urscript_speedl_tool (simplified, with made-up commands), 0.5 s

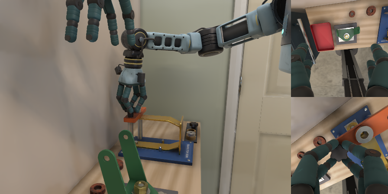R -49 176 690, -7 100 6, 73 1 68, 5, tips 20 -9 132, 19 12 131, -19 12 132, -19 -14 130. L -69 -29 379, 0 100 0, 36 0 93, 112, tips 19 66 131, 19 -66 131, -19 -66 131, -19 66 131. Base. Camera 349, 0 20 98, 100 -1 0

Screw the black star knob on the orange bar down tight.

right: speedl(in_tool([0.001, 0.001, 0.000, -0.12, 0.00, 1.81]), a=5)
right: rq_move(255)
right: set_thumb([0.000, 0.000, 0.000])
right: set_index([0.000, 0.000, 0.000])
right: set_middle([0.000, 0.000, 0.000])
right: set_ring([0.000, 0.000, 0.000])
left: speedl(in_tool([0.000, 0.000, 0.000, 0.00, 0.00, 0.00]), a=5)
left: rq_move(0)
left: set_thumb([0.000, 0.000, 0.000])
left: set_index([0.000, 0.000, 0.000])
left: set_middle([0.000, 0.000, 0.000])
left: set_ring([0.000, 0.000, 0.000])
set_base([0.000, 0.000, 0.000])
